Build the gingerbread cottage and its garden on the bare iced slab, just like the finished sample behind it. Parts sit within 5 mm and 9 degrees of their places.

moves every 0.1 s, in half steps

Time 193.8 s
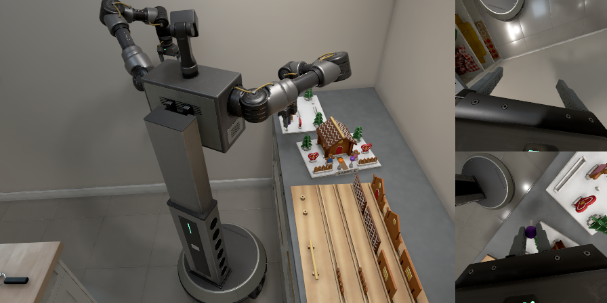C542 R550763581500600500559500580021e592668546 L402717672500600500414500551110e356624637

hold
hold
hold
hold
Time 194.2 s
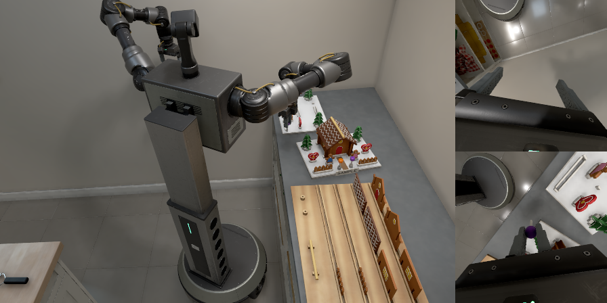C542 R550763580500600500559500580021e592668546 L402717672500600500414500551110e356624637

R501502516500504500500
R501504535500510500500
R503506563500524500500
R503508586500536500500
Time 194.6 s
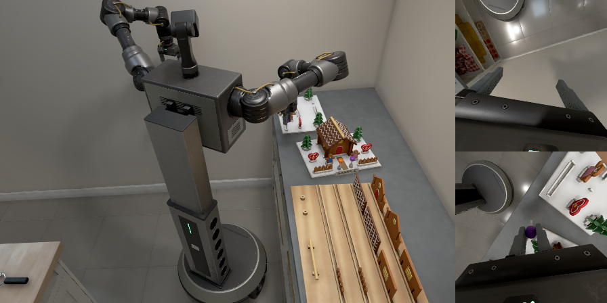C542 R551764589500600500568500573021e590669550 L402716672500600500414500551110e356624637

R504512605500550500500
R504512612500558500500
R504512617502564499500
R506512615502564499500
